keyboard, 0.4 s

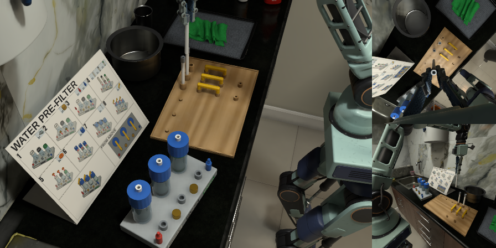R 6 738 1065, -1 100 2, 82 -1 58, 15. Base. Camera 1082, 0 75 66, 100 0 0

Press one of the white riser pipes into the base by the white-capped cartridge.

> a15 r5 s119 q5 x15
